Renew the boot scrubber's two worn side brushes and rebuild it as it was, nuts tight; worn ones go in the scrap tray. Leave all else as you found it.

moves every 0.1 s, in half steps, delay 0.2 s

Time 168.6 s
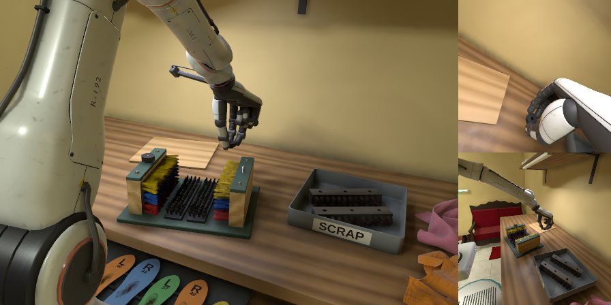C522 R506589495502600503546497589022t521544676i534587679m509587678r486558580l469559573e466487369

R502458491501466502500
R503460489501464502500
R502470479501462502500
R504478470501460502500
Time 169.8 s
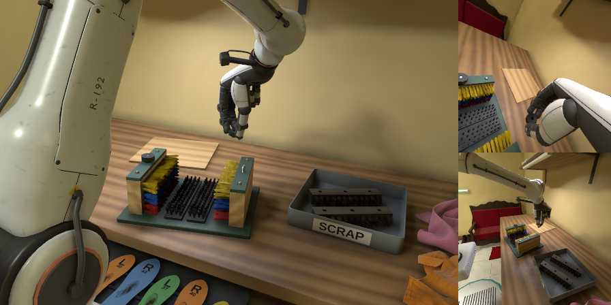C522 R508576471499600505446496584022t521544676i534587678m509586677r486560580l469559572e475485361

R510500423494434502500
R509502425495436504500
R507502426495438504500
R506510438494450502500
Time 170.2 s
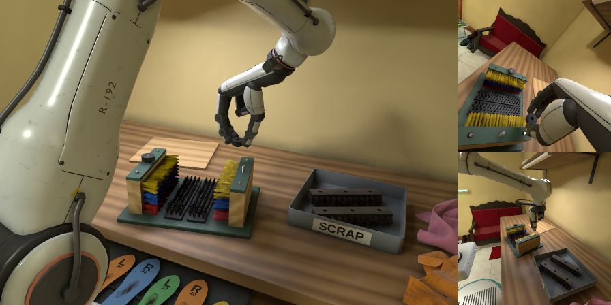C522 R510576455498600504413496549022t521544676i534587678m509586677r486560580l469559572e481487363

R504522462494468502500
R501524481494484502500
R500516492
Rt502518495i497488496m499493497r499501499
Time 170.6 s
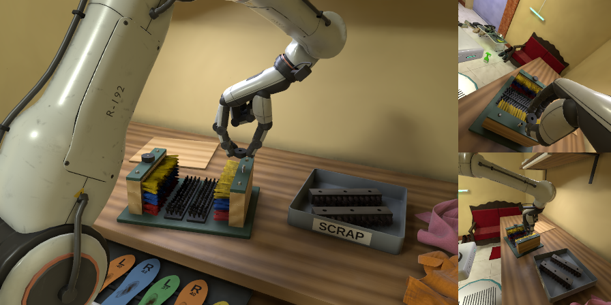C522 R511580446496600502403496524022t521544676i534587678m509586677r486560580l469559572e483489365

R499498496t502514496i498490497m500495498
hold
Rt502515496m500495498
hold
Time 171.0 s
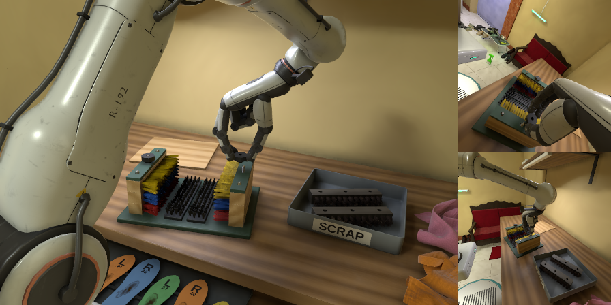C522 R511580446496600501403496524022t521543677i534587678m509586677r485561579l469559572e484490365

R503500495
R506500490
R507498488
R505498488
R506500490
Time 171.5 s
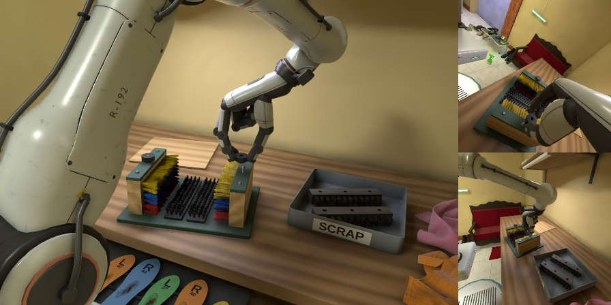C522 R512581445496600501403496524022t521543677i534587678m509586677r485561579l469559572e484489365

R506500490
R505504495
R501508498
R498510499
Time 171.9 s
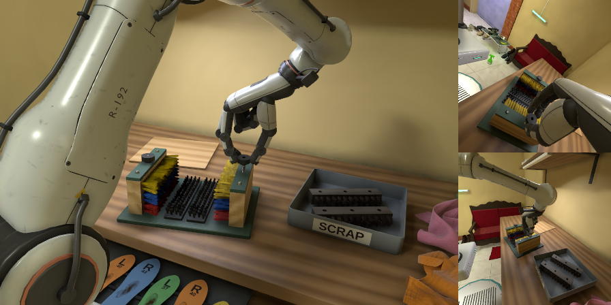C522 R513581443496600501403496524022t521543677i534587678m509586677r485561579l469559572e484489364

R498508499
R499510498
R499510498
R499508496
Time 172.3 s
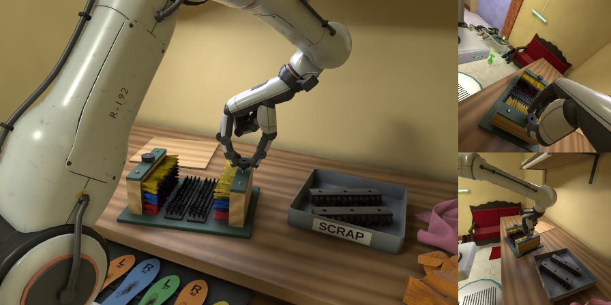C522 R513583443496600501403496524022t521543677i534587678m509586677r485561579l469559572e485490365

hold
Rt503518495i498489496
Rt503520494i497488495m500493497
Rt503522493i497487495m500492497
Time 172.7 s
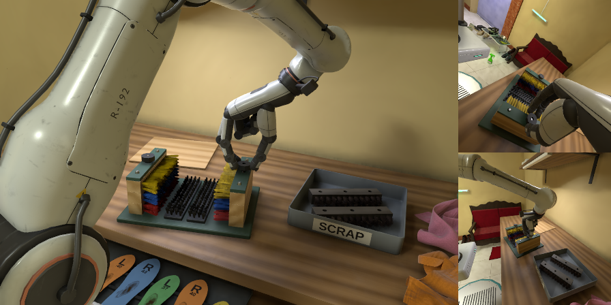C522 R513585443496600501403496524022t521544676i534587678m509586677r485561579l469559572e485490365

Rt502511497i499493498m500496498
Rt500499500i501500500m499500500
Ri501501500m500501500
Rt500498500i500502500m500502500
Rt500498500i500502500m500502500
Rt501497500i500502500m500503500
Rt501493500i500509500m500510500r500500504l501498504
Ri499509500m500511500r500498505l500498504
Rm500507500r500497510l501497508
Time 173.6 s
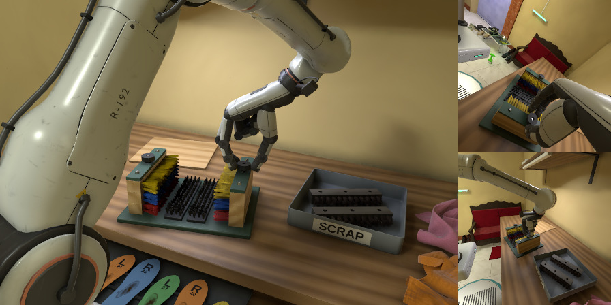C522 R513585443496600501403496524030t521540677i534591678m509590677r485561579l469559572e485490365

Rl500499505
Rr500500505l501500504
Rr500500503l501500502
R493494491501500504500r500500503l501500502
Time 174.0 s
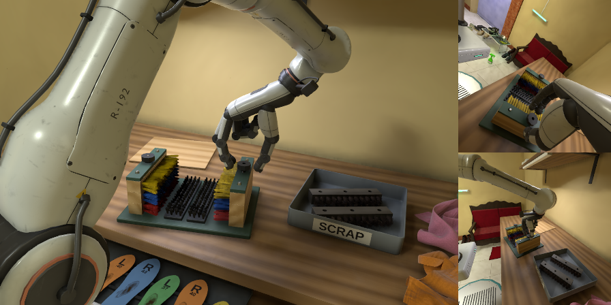C522 R513585443496600501403496524044t521534676i533599678m509599677r486557589l469556580e485490365

R482488480503500510500l500500502
R466488474503500512500r500499502l500500502
R452494476
R448498493r500500501l501499501
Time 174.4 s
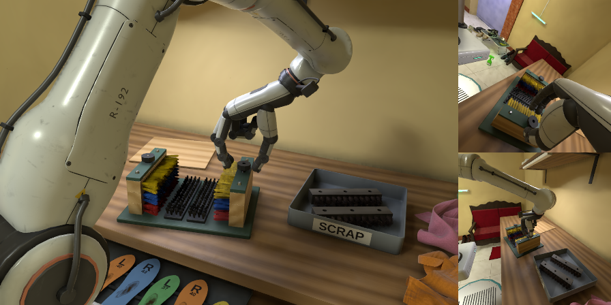C522 R510583440492600502403492524044t521534677i533599678m509599677r486558593l469556583e484488362

R454498521
R471498539
R495500549
R520500549t495499500
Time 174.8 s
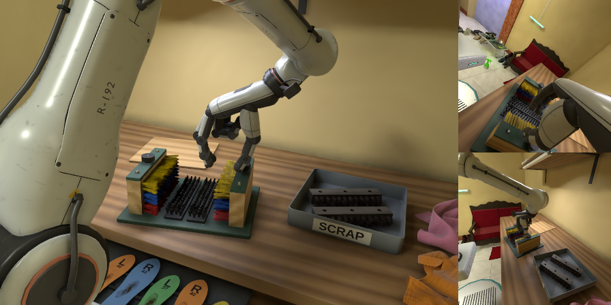C522 R500583442490600502403490524044t524534677i533599678m509599677r486557594l470555584e480487362

R544500538t494496500
R550500509t494493501
R545500473t497491501
R527500453t500492501
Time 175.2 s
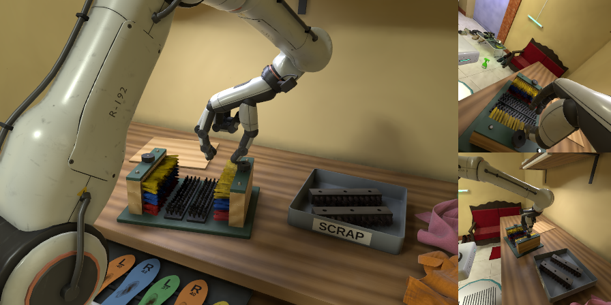C522 R503583450490599501403490524038t522540675i533599678m509599677r486557594l470555584e484491368

R505500449t504493501
R482502451t507498501
R464500458t508502501
R455498481t507506500
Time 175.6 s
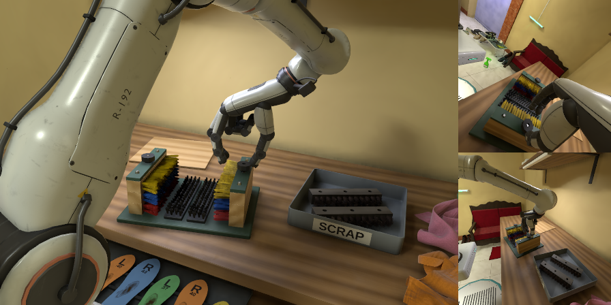C522 R509583442490599503403490523052t515526677i533599678m509599677r486557594l470555584e484488363

R457498516t504507500
R474500540t500505499
R495500549
R520498544t493501499
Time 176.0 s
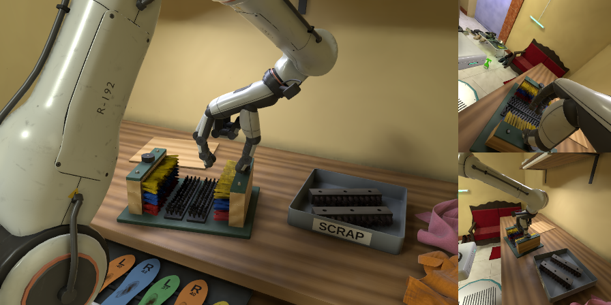C522 R500583442490600502403490524046t526532677i533599678m509599677r486557594l470555584e480487363

R542500534t493497500
R550502509t494494501
R545500473t496491502
R527500453t499492502
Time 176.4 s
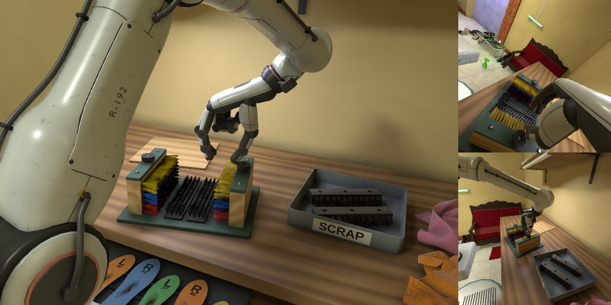C522 R505583451490599501403490524038t520540675i533599678m509599677r486557594l470555584e485492369

R507500448t504492502
R484502450t508497501
R465500456t509502500
R455498481t508507499
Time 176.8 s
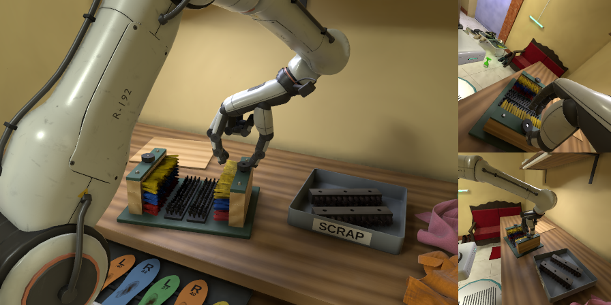C522 R509584443490599503403490523052t514526677i533599678m509599677r486557594l470555584e484489363

R454498515t504507499
R471500539t500504499
R495498549t498503500
R521498546
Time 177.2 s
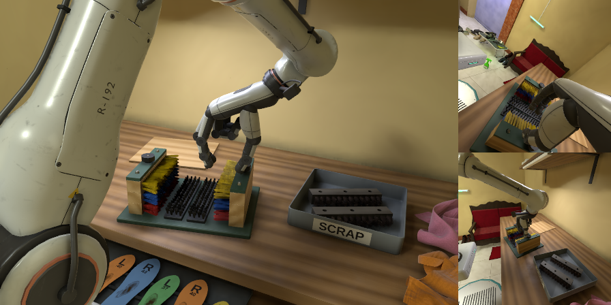C522 R500584442490600502403490524046t525532677i533599678m509599677r486557594l470555584e480487363

R542500534t494498501
R552502507t494495501
R546500473t496492501
R526500451t499491501
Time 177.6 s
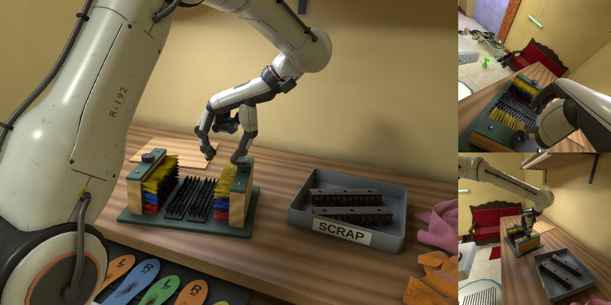C522 R505584451490599501403490524038t521540676i533599678m509599677r486557594l470555584e485492369

R507500448t504492501
R484502450t509497501
R463500456t510502500
R455498481t507506500
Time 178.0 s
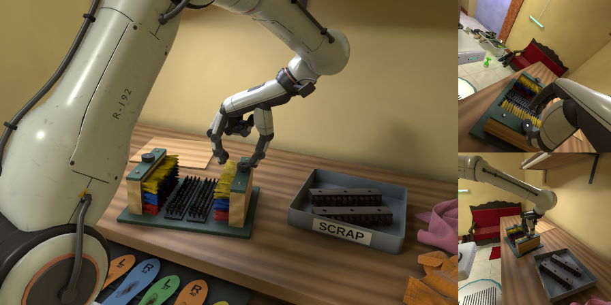C522 R509584444490599503403490523050t513528677i533599678m509599677r486557594l470555584e485490365

R457498516t503507500
R471500539t499504500
R495498549
R521498546t494501499
